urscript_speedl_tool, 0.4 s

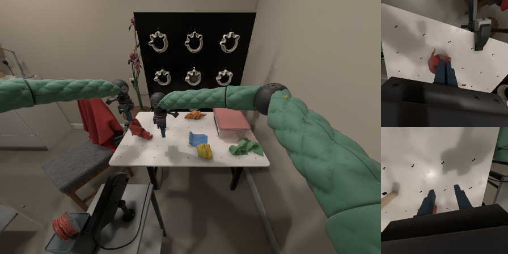R -160 525 646, 0 100 0, 14 0 -99, 45. L -384 488 734, 0 100 0, -4 0 100, 3. Base. Head 2 36. Camera 636, 0 60 80, 100 0 0

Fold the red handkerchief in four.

speedl(in_tool([0.000, -0.001, 0.001, 0.00, 0.00, 0.00]), a=5) # right
rq_move(152) # right
speedl(in_tool([-0.079, -0.041, -0.191, -0.01, 0.00, 0.06]), a=5) # left
rq_move(248) # left
set_base([0.000, 0.000, 0.000])
set_head([0.00, 0.00])
